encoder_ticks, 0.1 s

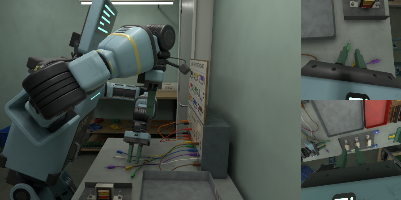R joints 149 61 -96 104 -60 115 -131, 396 -344 350, -12 1 -99, -1 -100 0, 25. L joints 105 17 -98 115 85 -53 -11, 324 -88 65, -16 -49 -86, -95 30 1, 25. Torso joints 442. Base. Camera 399 -987 508, 0 98 -19, 100 0 0
3740,2745,959,3229,1360,3358,557,25,3242,2238,934,3352,3019,1440,1925,25,442,0,0,2048

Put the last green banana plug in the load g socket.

3742,2745,959,3228,1361,3360,557,25,3243,2235,927,3349,3011,1446,1929,25,442,0,0,2048
